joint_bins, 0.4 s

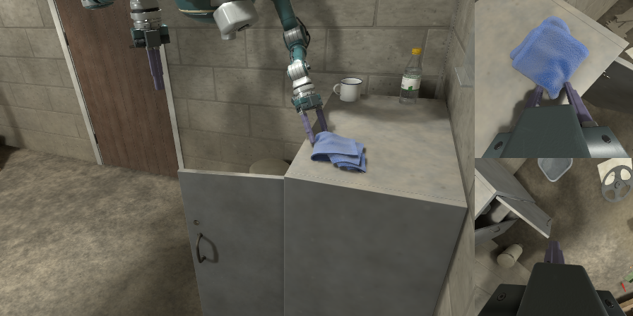R joints 86 56 -82 88 88 -94 32, 375 -289 1186, 0 0 -100, 0 -100 0, 0. L joints 5 22 -33 86 -2 -52 44, 379 188 926, 56 4 -83, 7 -100 0, 45. Torso joints 785. Camera 1237 -397 1435, -82 29 -49, 36 93 -7

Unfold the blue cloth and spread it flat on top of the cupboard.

128 128 128 128 128 128 128 0 115 144 127 176 131 99 135 159 128
